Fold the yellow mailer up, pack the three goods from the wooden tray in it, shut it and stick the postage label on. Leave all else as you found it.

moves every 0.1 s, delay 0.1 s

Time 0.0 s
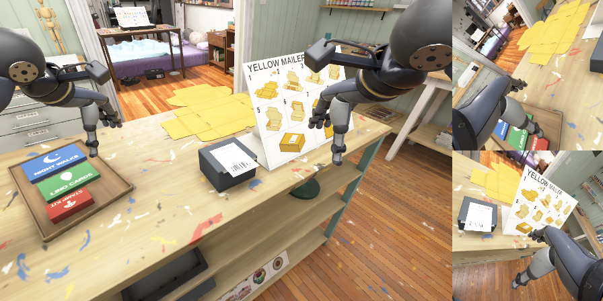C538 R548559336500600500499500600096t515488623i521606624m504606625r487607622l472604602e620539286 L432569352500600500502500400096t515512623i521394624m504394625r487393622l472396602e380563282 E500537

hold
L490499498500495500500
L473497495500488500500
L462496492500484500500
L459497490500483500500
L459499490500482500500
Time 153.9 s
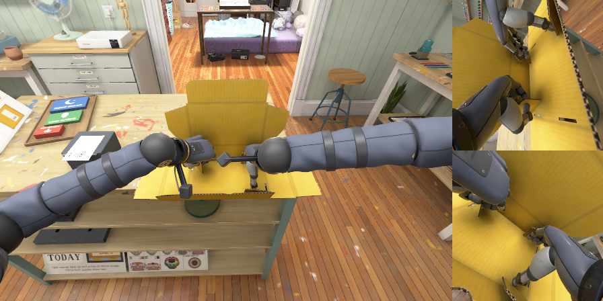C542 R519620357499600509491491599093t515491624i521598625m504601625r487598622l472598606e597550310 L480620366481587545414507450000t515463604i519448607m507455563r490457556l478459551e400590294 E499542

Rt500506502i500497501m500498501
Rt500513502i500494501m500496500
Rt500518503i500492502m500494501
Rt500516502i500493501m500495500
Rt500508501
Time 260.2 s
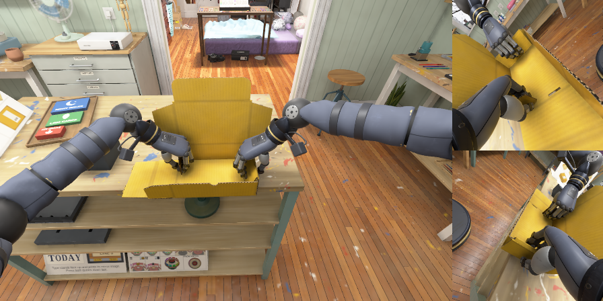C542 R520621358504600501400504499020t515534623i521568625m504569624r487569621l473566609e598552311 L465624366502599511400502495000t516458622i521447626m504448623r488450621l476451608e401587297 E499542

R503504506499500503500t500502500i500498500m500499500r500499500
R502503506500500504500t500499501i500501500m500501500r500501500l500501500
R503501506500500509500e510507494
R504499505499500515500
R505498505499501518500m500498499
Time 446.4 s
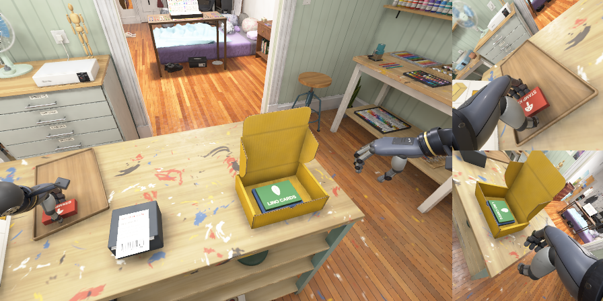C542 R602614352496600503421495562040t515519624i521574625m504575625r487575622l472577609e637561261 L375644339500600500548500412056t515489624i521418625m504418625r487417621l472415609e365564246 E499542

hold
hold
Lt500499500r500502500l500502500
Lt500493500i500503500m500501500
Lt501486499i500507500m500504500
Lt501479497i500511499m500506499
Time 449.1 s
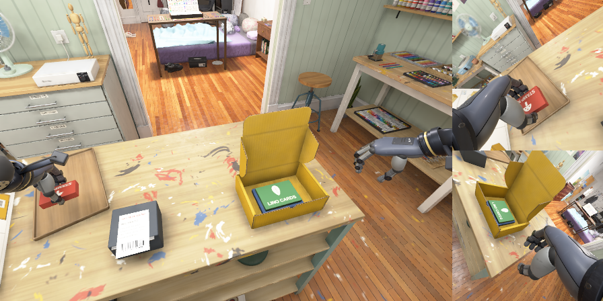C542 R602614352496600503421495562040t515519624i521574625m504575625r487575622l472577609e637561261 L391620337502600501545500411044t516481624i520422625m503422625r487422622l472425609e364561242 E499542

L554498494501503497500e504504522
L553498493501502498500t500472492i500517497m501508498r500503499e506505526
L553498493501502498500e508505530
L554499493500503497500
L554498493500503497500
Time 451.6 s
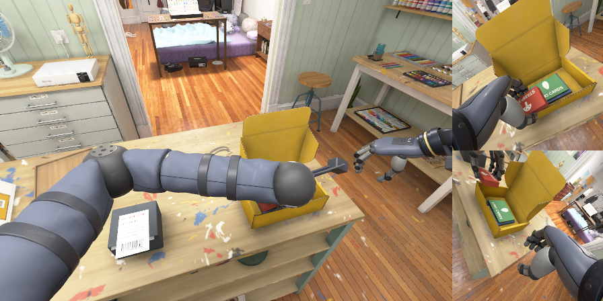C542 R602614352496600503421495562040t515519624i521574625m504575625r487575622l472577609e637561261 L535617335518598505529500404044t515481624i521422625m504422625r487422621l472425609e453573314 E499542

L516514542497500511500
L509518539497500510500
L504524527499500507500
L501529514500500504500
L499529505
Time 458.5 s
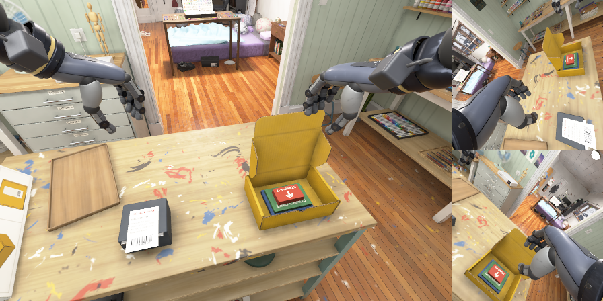C542 R547560338490598519456479587040t515519624i521574625m504575625r487575622l472577609e630547276 L452560335503600504437505423040t515480624i521426625m504425625r487425621l473423609e375549275 E499542

L499500500 B500500554
R499499500 B500500560
B500500566
B500500571
R499500500 L499500499 B500500575
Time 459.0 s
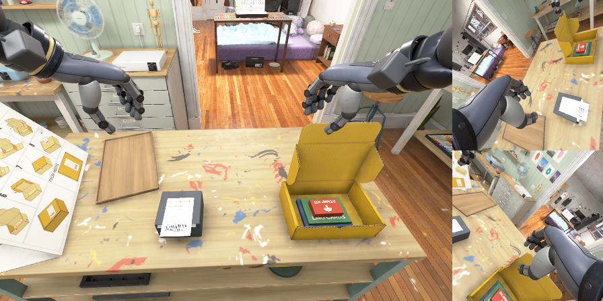C542 R546560339490598518456479587040t515519624i521574625m504575625r487575622l472577609e630547277 L451560335503600504437505423040t515480624i521426625m504425625r487425621l473423609e375549274 E499542

B500500578
B500500581
B500500583
B500500584
B500500584
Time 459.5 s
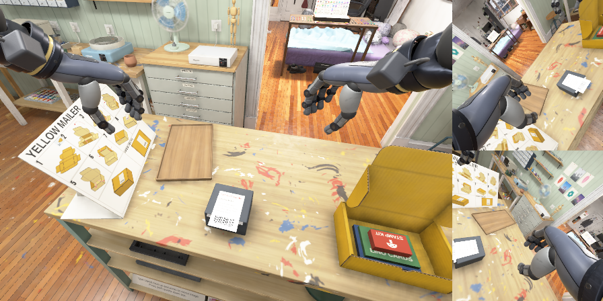C542 R546560339491598518456479587040t515519624i521574625m504575625r487575622l472577609e630547277 L451560335503600504437505423040t515480624i521426625m504425625r487425621l473423609e375549274 E499542

B500500583
B500500581
B500500578
B500500575
B500500571
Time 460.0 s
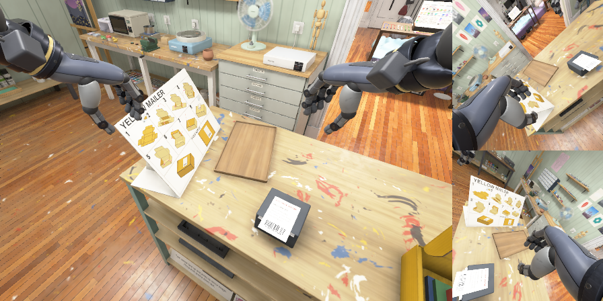C542 R546560339491598518455479587040t515519624i521574625m504575625r487575622l472577609e630547277 L451560335504600504437505423040t515480624i521426625m504425625r487425621l473423609e375549274 E499542

B500500566
B500500561
B500500555
R501500499 B500500547
L501499500 B500500540
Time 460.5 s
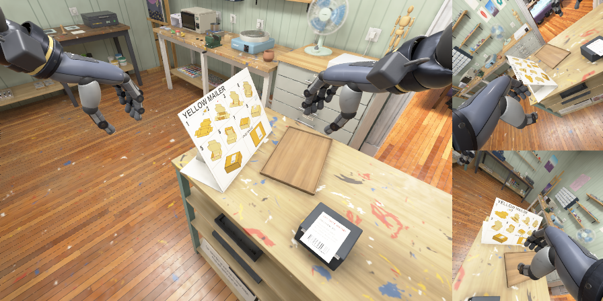C542 R546560339491598518455479587040t515519624i521574625m504575625r487575622l472577609e630547277 L451560335504600504437505423040t515480624i521426625m504425625r487425621l473423609e375549274 E499542

B500500532
B500500524
R501500500 L501500500 B500500516
R502500500 L502500501 B500500508
B496500502
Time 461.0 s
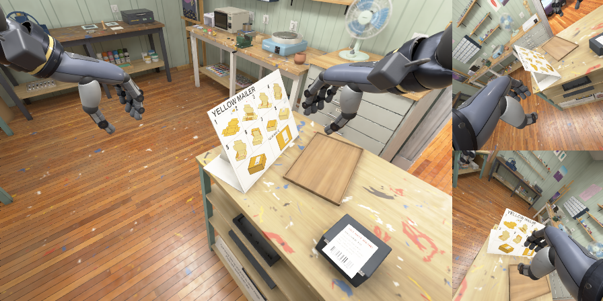C542 R546560339491598519455479587040t515519624i521574625m504575625r487575622l472577609e630547277 L452560335504600504437505423040t515480624i521426625m504425625r487425621l473423609e376549274 E499542

L501500500 B488500500
B476500499
B465500499
B455500500
B447500500
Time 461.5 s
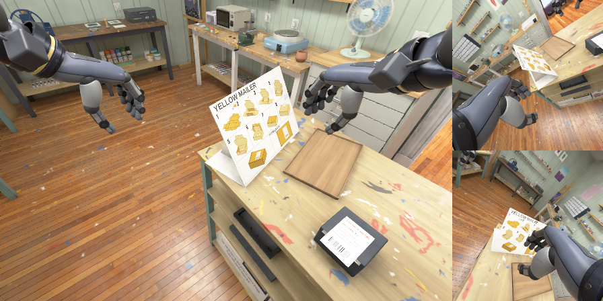C543 R547560338491598518455480587040t515519624i521574625m504575625r487575622l472577609e630547275 L452560335503600503437505423040t515480624i521426625m504425625r487425621l473423609e376549274 E499542

B441500500
B436500500
B434500500
R500499498 B433500500
B435500500
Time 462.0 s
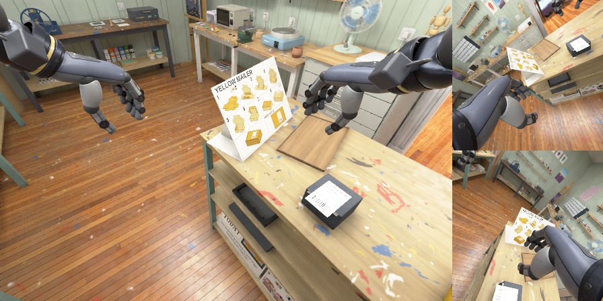C542 R547560339491598518455479587040t515519624i521574625m504575625r487575622l472577609e630547276 L452560336503600504437505423040t515480624i521426625m504425625r487425621l473423609e375549274 E499542

B439500500
B445500500
B452500500
B462500500
B472500500
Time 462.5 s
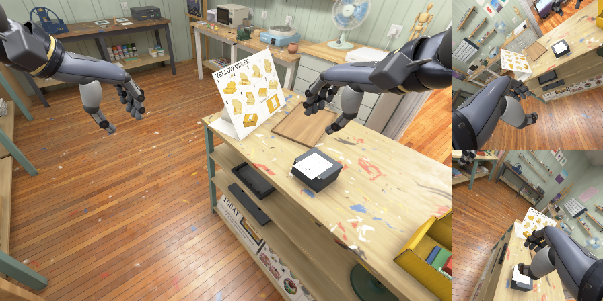C542 R547559339491598519456479587040t515519624i521574625m504575625r487575622l472577609e630548277 L452560336503600504437505423040t515480624i521426625m504425625r487425621l473423609e375549275 E499542

B483500500
B494500499
B500500493
B501500484
B500500472
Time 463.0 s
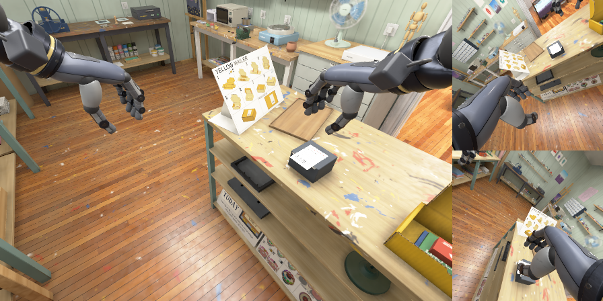C542 R547560339491598519456479587040t515519624i521574625m504575625r487575622l472577609e630547277 L452560336503600504437505422040t515480624i521426625m504425625r487425621l473423609e376549275 E499542

R502499497 L502499498 B500500462
B500500452
R502500499500501500500 L502500500 B500500444
L501500501500501500500 B500500437
B500500431
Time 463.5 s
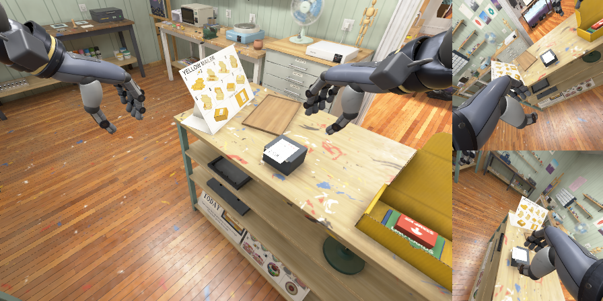C542 R547560338491598519456479587040t515519624i521574625m504575625r487575622l472577609e630547277 L452560336503600504437505422040t515480624i521426625m504425625r487425621l473423609e376549275 E499542

B500500426
L501500499 B500500422
B500500420
R501500500 L501500500 B500500419
B500500420
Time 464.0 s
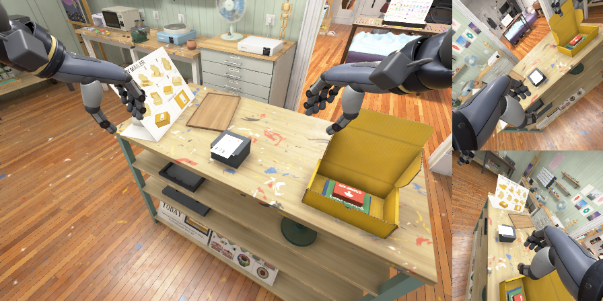C542 R547560338491598519456479588040t515519624i521574625m504575625r487575622l472577609e630547276 L452560336504600504436505423040t515480624i521426625m504425625r487425621l473423609e376549275 E499542

B500500423
B500500427
B500500431
B500500437
L499500500 B500500445
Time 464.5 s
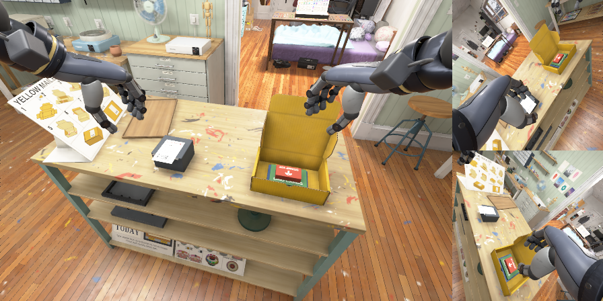C542 R547560338491598519456479588040t515519624i521574625m504575625r487575622l472577609e630548276 L452560336503600504436505423040t515480624i521426625m504425625r487425621l473423609e376549275 E499542

B500500454
R498499500 L498500499 B500500463
B500500473
B500500484
R498500500 L498500500500499500500
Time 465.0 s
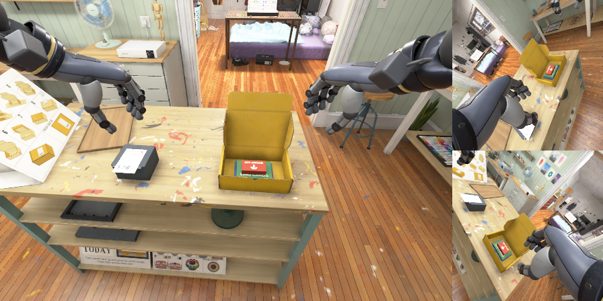C542 R547560338491598519456479588040t515519624i521574625m504575625r487575622l472577609e630547276 L452560336503600504436505423040t515480624i521426625m504425625r487425621l473423609e375549275 E499542

hold
hold
R500500500
hold
hold
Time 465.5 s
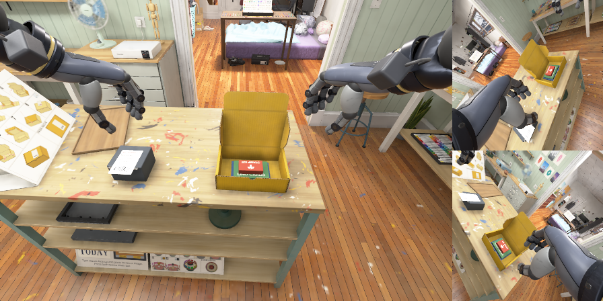C542 R547560338491598519456479588040t515519624i521574625m504575625r487575622l472577609e630547277 L452560336503600504437505423040t515480624i521426625m504425625r487425621l473423609e376549275 E499542

hold
R501502501501499501500 L503501501500499500500
R506514506503494504500 L519505510503495499500
R512527512505489507500r500498500l500499500 L538510519505491498500
R516534515507487509500t500506500i499497500m500499500 L548513524506488497500
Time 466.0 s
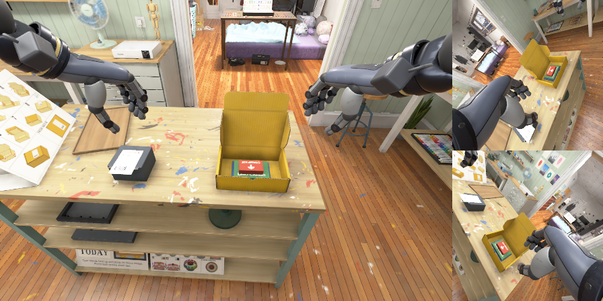C542 R548562340488597520453477585040t515519624i521574625m504575625r487575622l472577609e632550274 L455561338504600506440507421040t515480624i521426625m504425625r487425621l473423609e378549277 E499542

R517535515507487510500t500502500i500498500m500498500 L549514525506487497500
R515535515507487510500t501508499i500496499l500499500 L547513524507488497500
R514534514508486510500t500501500i500499500m500497500r500498500l500498500 L545513523507488497500e537498533
R514533514508487509500t500505500i500497500m500499500l500498500 L545513523507487497500e539497531
R515533516508488509500t500498501i500500501m500498500 L545513524507488497500
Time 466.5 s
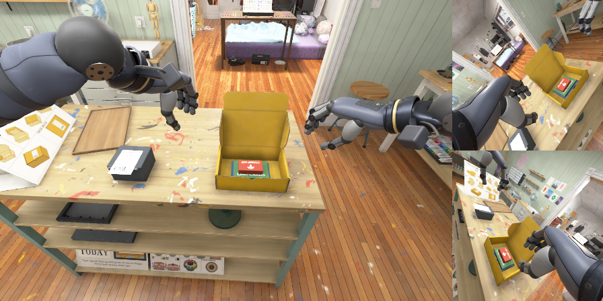C542 R554580348466590526440458568031t515525624i521570625m504572625r487573622l472575609e638559261 L480568351506598518459518411040t515480624i521426625m504425625r487425621l473423609e393548295 E499542

R515533516507488509500m500499500e498521502 L546512524507488497500
R515533516507487509500t500499500i500499500m500498500r500498500l500498500e495530507 L545513524506488497500
R514533515508487509500t500503499i500498499m500499500 L543511526506488498500
R513533515508487509500t500501500i500499500m500499500 L541508531506489498500t500499500i500502500m500502500r500502500l500501500
R513534516508486509500m500499500e481546519 L536501538504491498500t500496500m500501500
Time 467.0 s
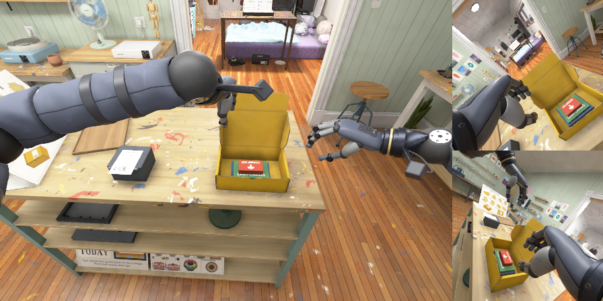C542 R561597356445579527435440547030t515525624i521569625m504570625r487570622l472572609e636571262 L503574365505595530480530407040t515480624i521426625m504425625r487425621l473423609e417549310 E499542

R514534517508486509500t500500501i500499500m500498500r500498500l500498500e474551523 L529495544502494499500t500499500i500501500m500501500
R513536516508487509500t500504500i500498500m500499500e468548527 L523490549501495500500
R511534516508487508500t500501500m500499500e462541532 L519488550501496500500t500498500i500502500m500502500r500502500l500503500
R503531512505490506500m500499500e463531531 L518488548501497500500t500495499m500501500e545489499
R494525509503493504500e469520525 L517489545501497499500t500499500i500501500m500501500e549485495
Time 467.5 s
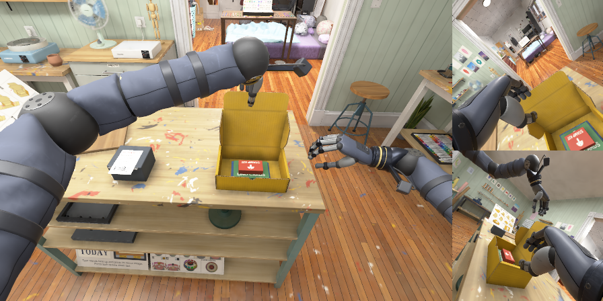C542 R568615365427564521439424521026t515527624i521568625m504568625r487568622l472570609e621595275 L519572389502594533492533406036t515479624i521428625m504427625r487427621l473425609e443548315 E499542

R482522506502495502500t499500500m500499500l500499500e472518517 L512489533501497499500t500494499i500503500m500502500e541488494
R468523504e475520510 L505493516t501486497i500507499m500504499r500501500
R468518503t500501500 Lt500498500i500501500m500501500
R482508502 Lt499506501
R496501500501500500500
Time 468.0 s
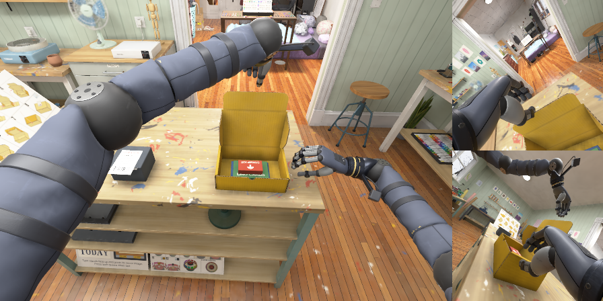C542 R557628368422560517441420514026t515527624i521567625m504567625r487568622l472569609e606606283 L524569403502594533495533406020t516467622i521434625m504431625r487429621l473427609e459544313 E499542

hold
Li500499500
hold
R499501500 L498502500t500498500i500502500m500503500r500502500l500503500
R498509500 L499511499502500500500t501493499i500503500m500502500
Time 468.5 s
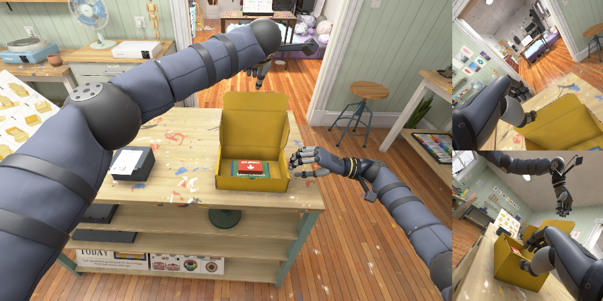C542 R556628368422560518441420513025t515527624i521567625m504567625r487568622l472569609e606606283 L524569403502594534495534406032t515477624i521430625m504430625r487430621l473427609e458544313 E499542

R497518500 L501522498504500500500t500497500i500502500m500503500r500503500l500503500
R498520500 L502528498506500500500t501494499i500503500r500503500l500503500
R499515500 L500529499507499500500t501484496i500509498m500505499r500505500l500505500
R499509500i500499500 L500527498509500499500t500498500i500504500m500505500
Rm500496500 L500525498511500499500t500498500i500502500m500502500r500505500l500505500e489515502
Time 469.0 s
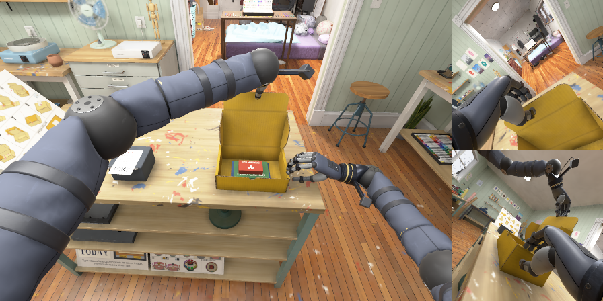C542 R556634368421559518442419513028t515527624i521569626m504570625r487568622l472569609e603608284 L524579402501591541496541409018t516467623i521436625m504434625r487434621l473432609e455550315 E499542

Ri500496499m500495500 L499518499510500499500t501488496i500507498m500505499r500504500l500504500e491508501
Ri500495499m500494500 L500508500508500499500t500501501i500503500m500504500r500504500l500504500e493505500
Rm500493499 L499502500508500500500t499507502r500504500l500499500
Ri500495499 L500501499508500500500i500499502m500503501r500504500
Ri499495499m500492499 L500502500508500500500i500502501m500504500r500505500
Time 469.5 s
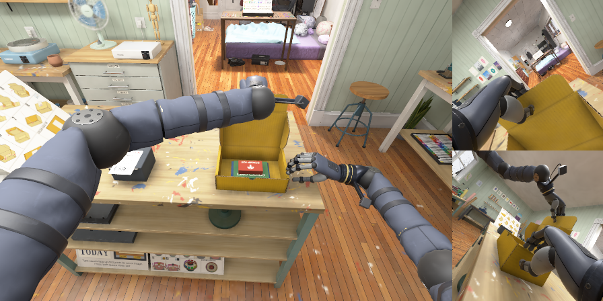C542 R556635368421559519443419512028t515527624i521569626m504570626r487568622l472569609e602608285 L524586402503582557496557418009t515465623i521441624m504440625r487441621l473437609e450556316 E499542

Ri499494499 L500502500508500499500i500504500m500504500r500505500
Rm500492499 L500502500508500499500i500505500m500505500r500505500
Rm500491499 L499503499508500499500i500501500m500504500r500504500
Ri500495499m500491498 L499504497511500500500m500505500
Ri500495499m500491498 L499506495515499499500t502482495i499509496m500503498r500502500e499511500
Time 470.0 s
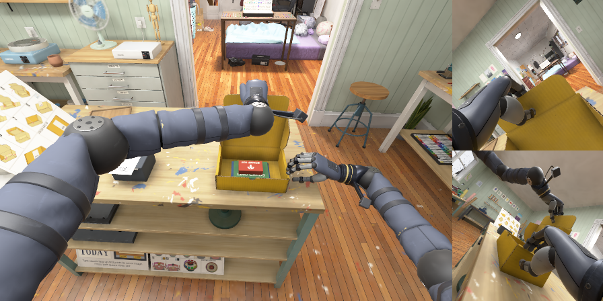C542 R556635368421558519443419512026t515527624i521567626m504569626r487568622l472569609e602608285 L524586401504572569497569428011t515471624i521443626m504446625r487448622l473435609e448559316 E499542

Rm500491498 L499508494517500499500t504467487i499519492m500506496r501504498l500501500e500512500
Rm500491498 L499508494517500499500t506456477i498525488m501508494r502507497
Rm500490498 L499507496517500499500t506460478i498521490r502508496l500502500
L500507497518500499500t505461478i498516492m500509495
Ri501495499 L500507498518500499500t505462479m500510495l501502500
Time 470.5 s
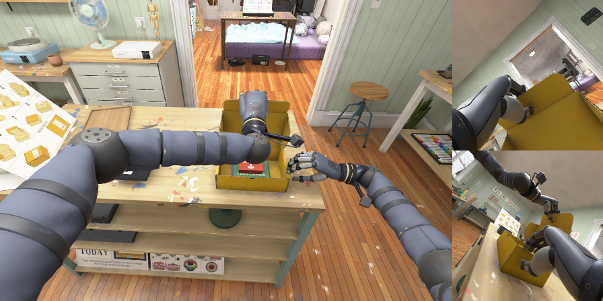C542 R556634368421558519443419512025t515527624i521567626m504568626r487568622l472569609e603608285 L524587398504550587498587450000t515464623i522450623m505450623r488449621l472437609e448565316 E499542

Rm501490497 L500508498518500499500i498517492
L499510497516499499500l500502500e509525495
L499512496515499499500e508530493
Ri500496499 L500515497515500498500e510533491
Rm500490497 L500518499516500499500m497511493r501508496l500502500e515533489
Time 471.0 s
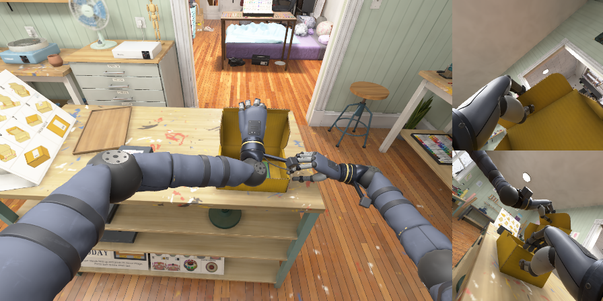C542 R556634368421558519443419512025t515527624i522566625m504568626r487568622l472569609e603608285 L524590395504522598499598478000t516463623i522450624m508450624r488449621l472439609e451577314 E499542

R500509501498499498500i499497499 L501521503517500499500t505463479i497519490m497514492r501509495e522532485
L501521505515500499500e527530484
Rm501490496 L500519503t506465481i497521490l501502500e516520489
L500514500499500499500e502512495
Ri500498499m501489496 L500512499496500500500e494509497
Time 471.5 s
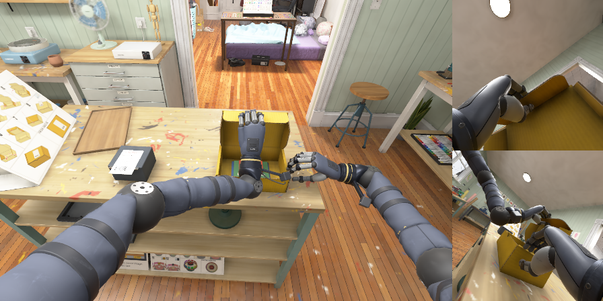C542 R556634369421559518443419512025t515527624i521566625m504568626r487568622l472569609e602608286 L524595395505495600500600505000t515460622i521449624m503449624r488449621l473442609e460591308 E499542

R499509500 L500512499495500500500t504473487i498516492m502511494r501506497e493508498
L500512500494499500500t501490496i499505497m501504498r500502499e493508497
L500513500493499500500t500500499i500499500m499500500r500499500l500499500e493508497
Ri500498500 L500515500491500500500t500501499i500499500m499499500r500498500l500497500e491508497
L500514500490500500500l500498500e489508497
